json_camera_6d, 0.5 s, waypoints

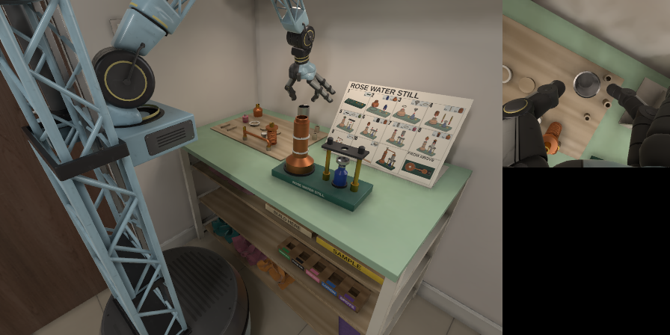R 244 -329 1203, 19 64 74, 91 16 -37, 68, tips 0 -47 176, 30 125 157, 0 44 178, -30 124 157. Base. Camera 1285, -5 -85 -52
{"arm": {"position": [0.244, -0.329, 1.203], "rotation": [0.357, -0.749, 0.558, 0.914, 0.156, -0.375], "gripper": 0.068, "thumb": [0.000, -0.047, 0.176], "index": [0.030, 0.125, 0.157], "middle": [0.000, 0.044, 0.178], "ring": [-0.030, 0.124, 0.157]}, "base": [0.000, 0.000, 0.000]}

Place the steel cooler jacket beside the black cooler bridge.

{"arm": {"position": [0.251, -0.287, 1.226], "rotation": [0.353, -0.754, 0.555, 0.914, 0.151, -0.376], "gripper": 0.068, "thumb": [0.000, -0.047, 0.176], "index": [0.030, 0.126, 0.157], "middle": [0.000, 0.045, 0.178], "ring": [-0.030, 0.124, 0.157]}, "base": [0.000, 0.000, 0.000]}
